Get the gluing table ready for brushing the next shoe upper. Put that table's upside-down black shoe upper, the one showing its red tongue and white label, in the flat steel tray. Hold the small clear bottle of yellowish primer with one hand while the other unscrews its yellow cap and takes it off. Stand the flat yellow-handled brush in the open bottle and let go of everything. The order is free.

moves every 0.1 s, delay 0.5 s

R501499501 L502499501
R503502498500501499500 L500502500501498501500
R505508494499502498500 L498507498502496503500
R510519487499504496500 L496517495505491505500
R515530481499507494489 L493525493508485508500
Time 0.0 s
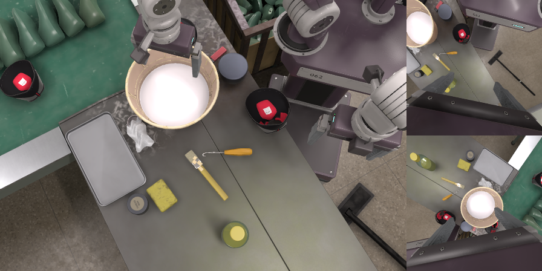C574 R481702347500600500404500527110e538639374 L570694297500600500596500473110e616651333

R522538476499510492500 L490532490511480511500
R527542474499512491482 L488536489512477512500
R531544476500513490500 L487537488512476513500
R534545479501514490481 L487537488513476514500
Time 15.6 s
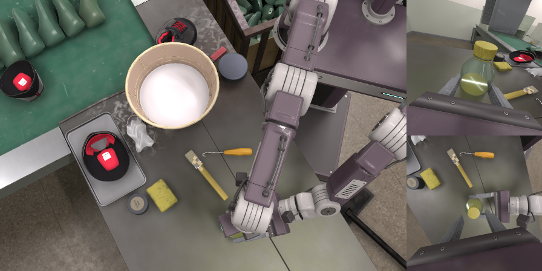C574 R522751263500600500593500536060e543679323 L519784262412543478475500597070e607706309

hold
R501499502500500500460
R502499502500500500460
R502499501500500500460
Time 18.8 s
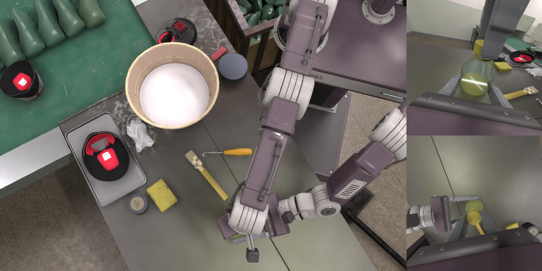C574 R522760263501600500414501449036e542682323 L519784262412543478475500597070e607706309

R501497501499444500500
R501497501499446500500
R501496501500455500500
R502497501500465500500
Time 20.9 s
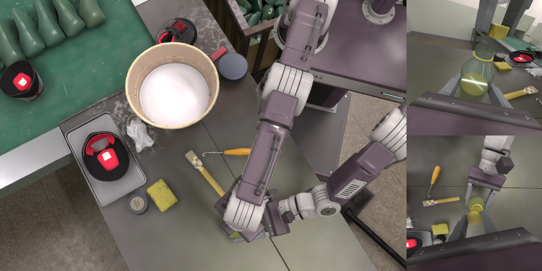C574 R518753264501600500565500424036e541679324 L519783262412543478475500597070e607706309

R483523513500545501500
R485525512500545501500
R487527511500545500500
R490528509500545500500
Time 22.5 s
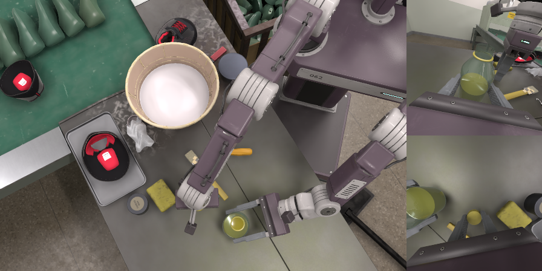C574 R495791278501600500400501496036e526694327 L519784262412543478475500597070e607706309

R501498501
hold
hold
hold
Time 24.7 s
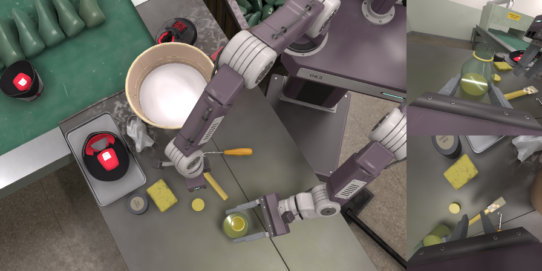C574 R496780297511599495484507599033e522674338 L519784262412543478475500597070e607706309

R501507513501529498500
R501509509501519498500
R501508505501509499500
R501506502500503500500
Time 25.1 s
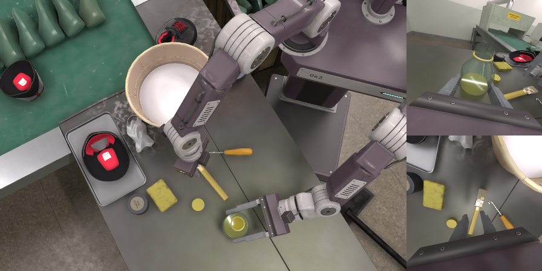C574 R496780305513599490547503588033e520669343 L519784262412543478475500597070e607706309

hold
R501500501
hold
hold
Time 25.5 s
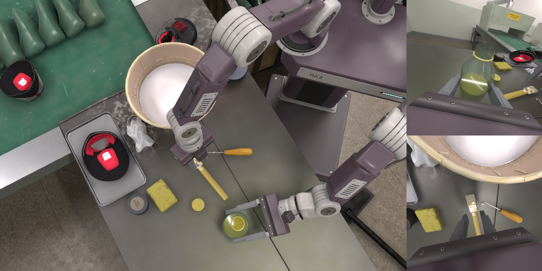C574 R496784309512598487577500564033e519668346 L519783262412543478475500597070e607706309

R501502501
R500505500
R500509499
R500513499
R500514500
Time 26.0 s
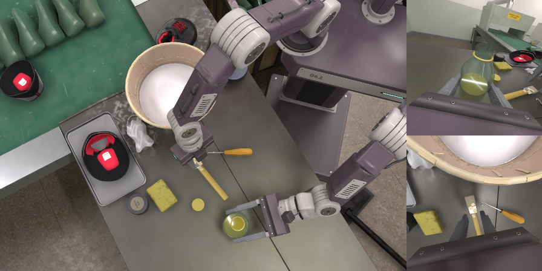C574 R495785310511598487577500564033e518669346 L519784262412543478475500597070e607706309

R500512501
R501508501
R502505501
hold
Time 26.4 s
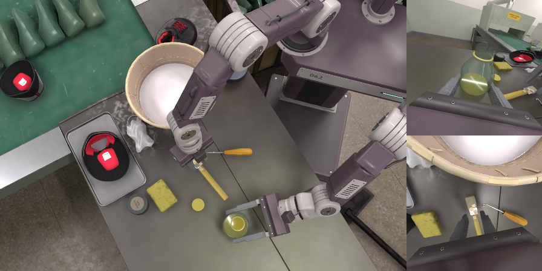C574 R495788309511598487577500564033e517671345 L519784262412543478475500597070e607706309

hold
hold
R501499501500500500467
hold
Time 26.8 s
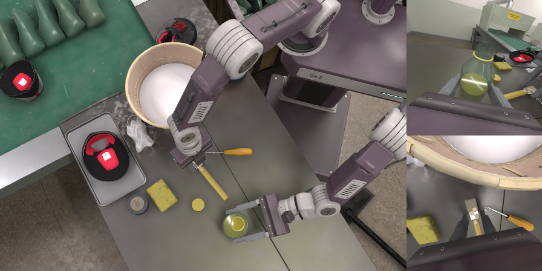C574 R495793309511598487577500564033e516675344 L519784262412543478475500597070e607706309

hold
hold
hold
hold
R501496501
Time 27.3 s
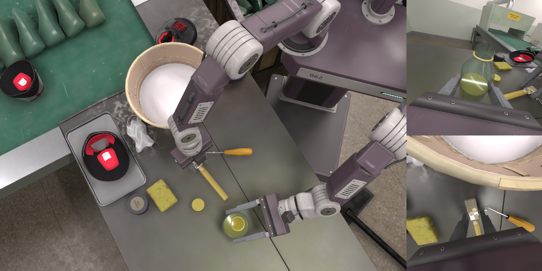C574 R495794309511598487577500564029e516675344 L519784262412543478475500597070e607706309

R501492501
R501485500
R501479500
R501478501
R502482501
R502489501
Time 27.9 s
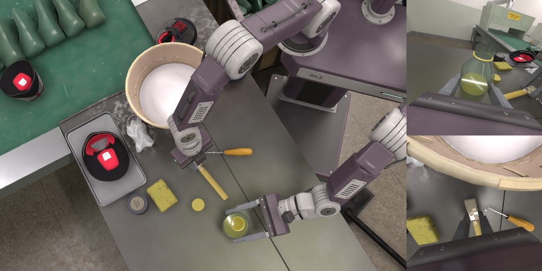C574 R495794309511598487577500564025e516675344 L519784262412543478475500597070e607706309

hold
hold
R501499501
hold
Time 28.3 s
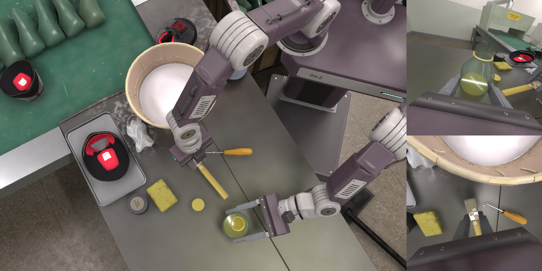C574 R495786309511598487577500564025e518670345 L519783262412543478475500597070e607706309

R502495500499498500500
R504489499498494499500
R508480497496487498500
R512469494493478497500
R515460491490472496500
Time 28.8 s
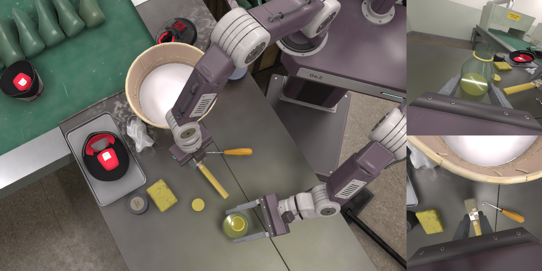C574 R495784309512598487577500564025e518668346 L519784262412543478475500597070e607706309

R516455489486468495500
R517455487484466496500
R517457486481466497500
R517459485479468498500
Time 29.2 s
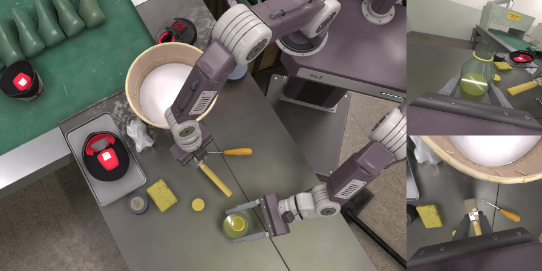C574 R496780308514598485571501571025e519666347 L519784262412543478475500597070e607706309

R516461485478469500500
R514464484476470502500
R514466484474471503500
R513469483473472504500
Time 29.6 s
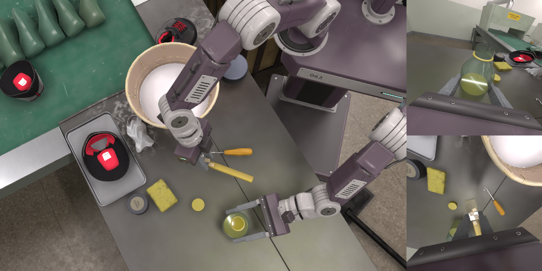C574 R502763304527593477533513593025e522659352 L519783262412543478475500597070e607706309

R513471482473474506500
R512473482472476507500
R512475482470477508500
R511477482469479510500
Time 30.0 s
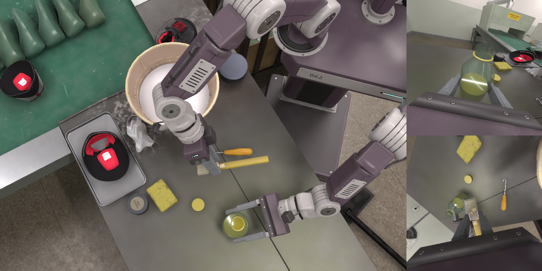C574 R508748298539586466495539592025e524655355 L519784262412543478475500597070e607706309

R510479481469481512500
R510480481469482513500
R510482481468484514500
R509483480468486516500
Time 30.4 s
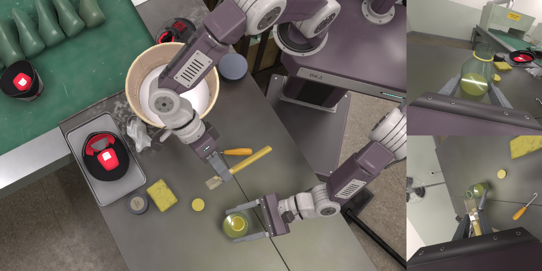C574 R513735289550572451455570556025e524654356 L519784262412543478475500597070e607706309

R508485480468488517500
R507487480468489518500
R507489480467491519500
R506491481469493519500
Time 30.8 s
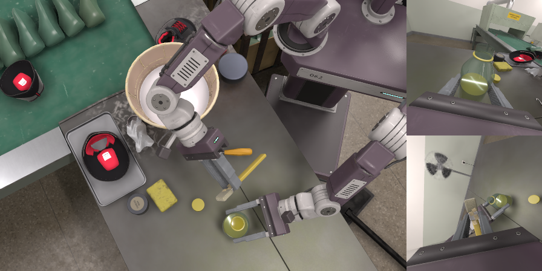C574 R517726281556555438433574506025e523655356 L519783262412543478475500597070e607706309

R505494482472495518500
R504499486478497514500
R504504491484499510500
R503507496491500506500
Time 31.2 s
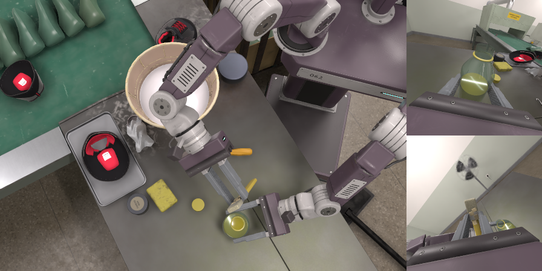C574 R520721273557540428422553467025e522657354 L519784262412543478475500597070e607706309

R502507499
R501504501
hold
hold
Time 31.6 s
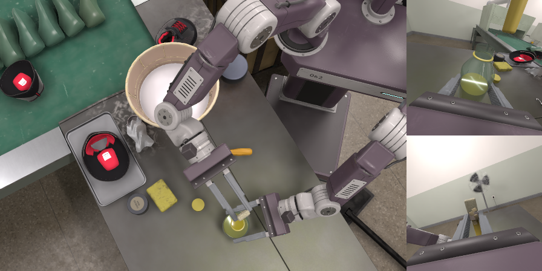C574 R522718264557521420418509444025e520662350 L519784262412543478475500597070e607706309

hold
R502500501
R502502501
R501506501
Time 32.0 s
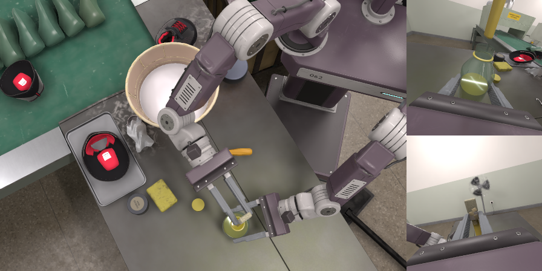C574 R522721263556517419417500444025e519665348 L519784262412543478475500597070e607706309

R501509501
R501513502
R501518502
R501525501
R501532501
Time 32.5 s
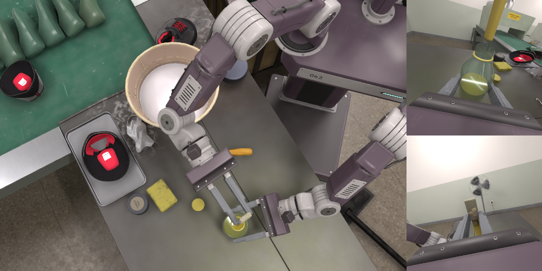C574 R522722263556518419417500444025e519665348 L519784262412543478475500597070e607706309

R501537501
R501538501
R502534501
R502529501
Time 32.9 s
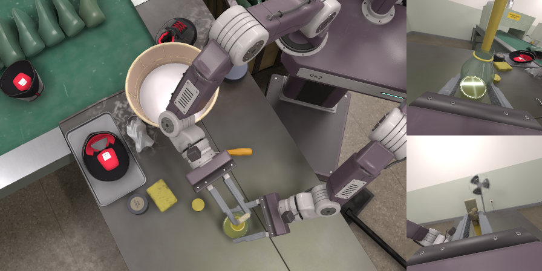C574 R522727263556517419417500444025e517669347 L519784262412543478475500597070e607706309

R502522501
R501515501
R501509501
R501505501
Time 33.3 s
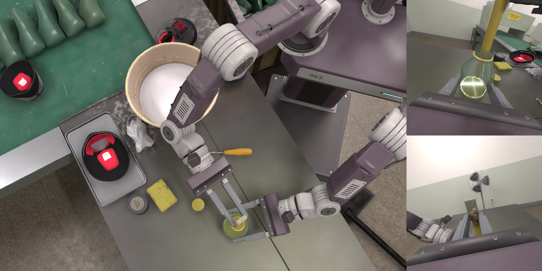C574 R522743263556517419418500443025e513680343 L519784262412543478475500597070e607706309

hold
hold
R502499501
hold
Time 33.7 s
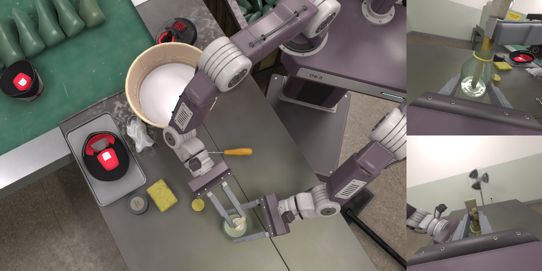C574 R522753263556517419418500443025e511688342 L519784262412543478475500597070e607706309

R501499501500500500525 L502498501500500501540
hold
hold
hold
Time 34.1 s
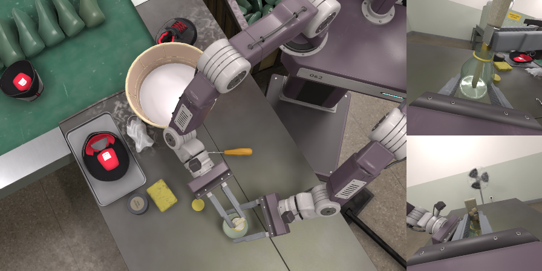C574 R522755263556518419417500444025e511690342 L519784262412543478475500597070e607706309

R501499501
R499498504 L506499502
R496496509 L513498504
R491493516 L523495506
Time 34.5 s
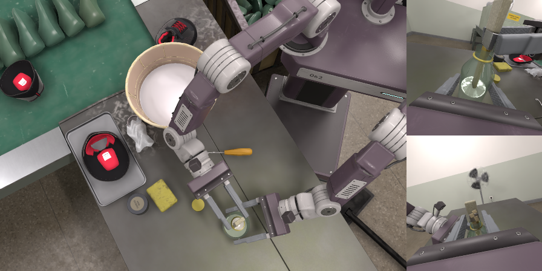C574 R522755263556518419417500444050e511690342 L519783262412542478475500597093e607706309

R487490521 L532493509
R485486524 L538489511
R485483525 L540485511
R487480523 L538482510
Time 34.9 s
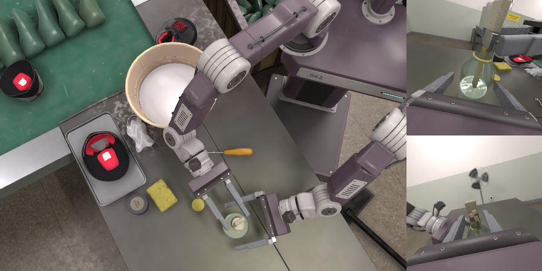C574 R522755263556518419417500444050e511690342 L519783262412542478475500597110e607706308

R489480519 L533481509
R492484513 L524485507
R496489508 L515490505
R499494504 L507495503
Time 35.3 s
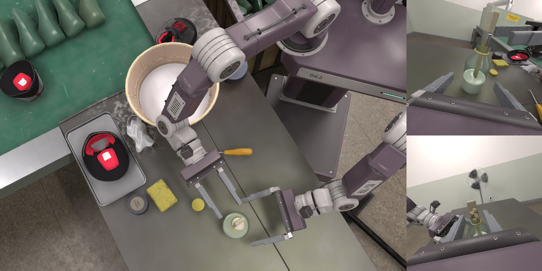C574 R516751271555518419417500444050e508686348 L531781265412542477475500597110e611696306

L503498501
hold
R501499501
hold
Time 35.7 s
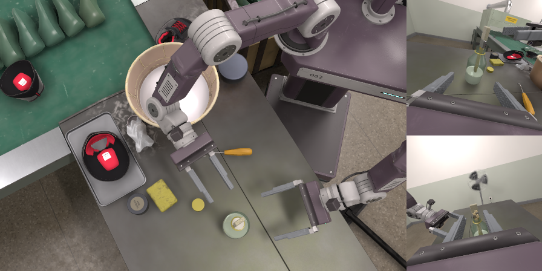C574 R511744279555518419417500444050e506680354 L545774269412542477475500597110e617686304

hold
hold
hold
hold
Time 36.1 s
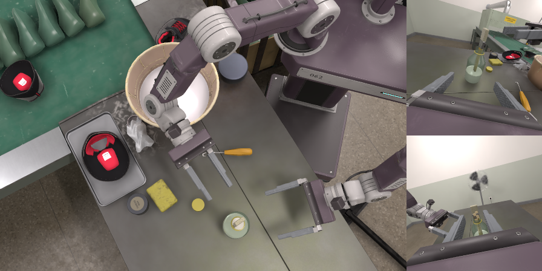C574 R510743280555518419417500444050e506680355 L547773269412542478475500597110e618684303

hold
hold
hold
hold
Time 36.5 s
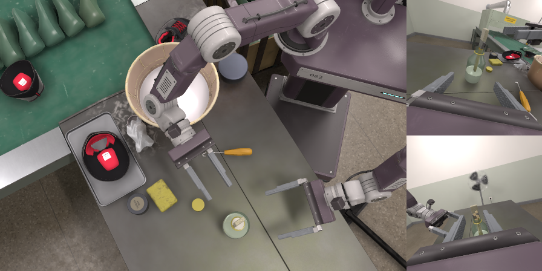C574 R510743280556518419417500444050e506680355 L547773269412542478475500597110e618684303

hold
hold
hold
hold
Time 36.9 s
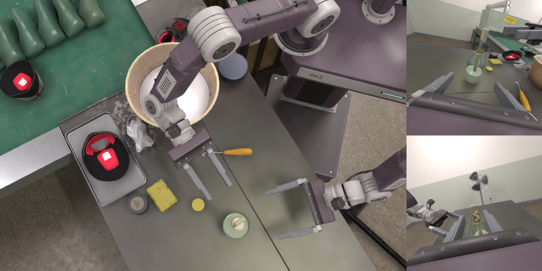C574 R510743280556518419417500444050e506680355 L547773269412542478475500597110e618684303

hold
hold
hold
hold
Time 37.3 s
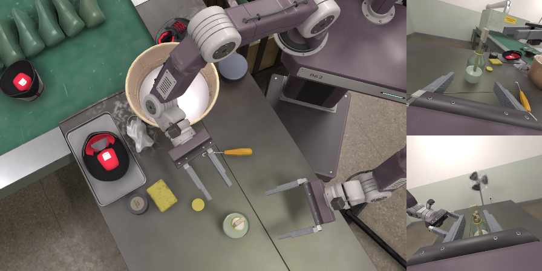C574 R510743280556518419417500444050e506680355 L547773269412542478475500597110e618684303

hold
hold
hold
hold
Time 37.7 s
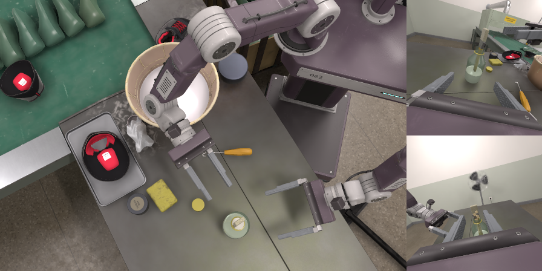C574 R510743280556518419417500444050e506680355 L547773269412542478475500597110e618684303

done
